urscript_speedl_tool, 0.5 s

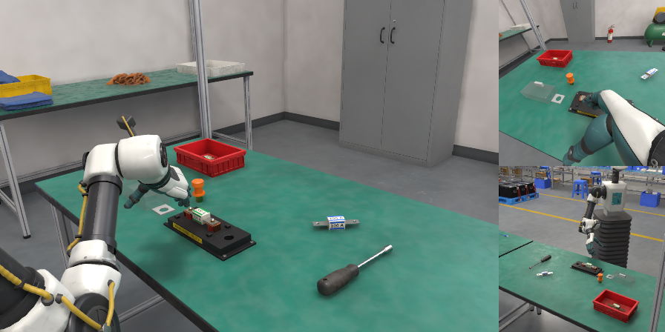R -226 385 850, -52 75 40, 71 12 69, 96, tips 15 -12 123, 21 106 124, 4 106 126, -13 106 122, -28 104 102. Base. Camera 513, -1 35 94, 100 4 0

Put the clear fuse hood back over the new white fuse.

speedl(in_tool([0.137, -0.074, 0.133, 0.34, 0.13, -0.58]), a=5)
rq_move(1)
set_thumb([0.000, 0.000, 0.000])
set_index([0.000, 0.000, 0.000])
set_middle([0.000, 0.000, 0.000])
set_ring([0.000, 0.000, 0.000])
set_little([0.000, 0.000, 0.000])
set_base([0.000, 0.000, 0.000])
